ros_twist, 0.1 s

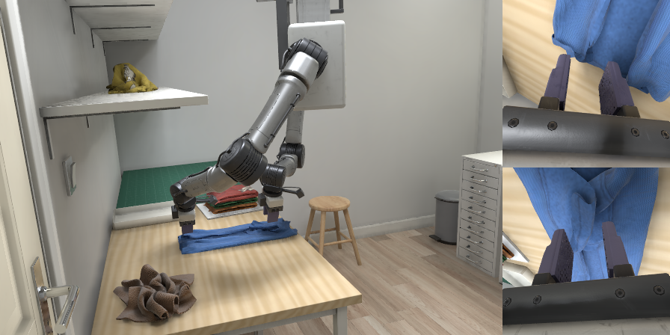R 178 88 78, 12 -33 -94, -31 88 -35, 35. L 477 145 70, 15 -45 -88, -26 84 -47, 35. Base. Camera 120 1513 576, 8 -97 -22, -100 -7 -6

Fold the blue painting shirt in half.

right_twist: {linear: {x: 0.003, y: -0.014, z: 0.054}, angular: {x: 0.15, y: 0.14, z: 0.33}}
right_gripper: {position: 0.035}
left_twist: {linear: {x: -0.044, y: 0.034, z: 0.061}, angular: {x: 0.27, y: -0.12, z: -0.48}}
left_gripper: {position: 0.035}
cmd_vel: {linear: {x: 0.000, y: 0.000}, angular: {z: 0.00}}
